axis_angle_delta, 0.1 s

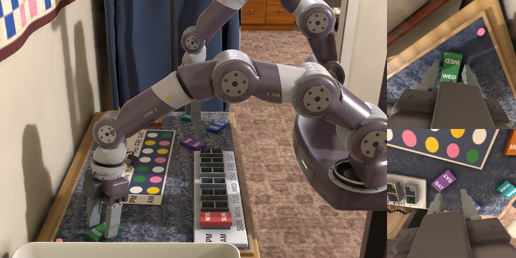R 426 -216 888, 1 0 -100, 35 -94 0, 41. L 626 231 813, 13 14 -98, 74 -68 0, 51. Base. Camera 430 1117 1466, 0 -90 -43, -100 0 0

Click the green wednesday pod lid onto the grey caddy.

right position: 0.0 0.0 0.0
left position: 0.0 0.0 -0.5; rotation: -0.04 -0.97 -0.25 0.1
base: 0.0 0.0 0.0
